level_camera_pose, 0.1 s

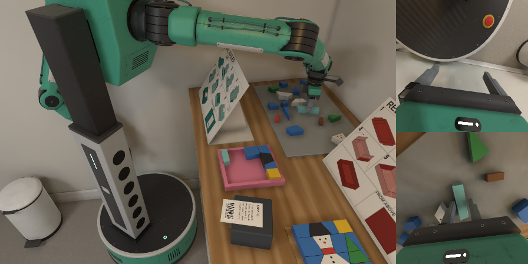R 467 696 996, -1 100 -1, -25 -1 -97, 32. L -520 1126 1123, 0 100 -1, -99 0 -11, 110. Base. Camera 1593, -3 63 77, 100 5 0
R617674499499600499475499403032 L370781531500600499401500489110 B500500500

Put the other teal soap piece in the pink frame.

R617674499499600499475499403016
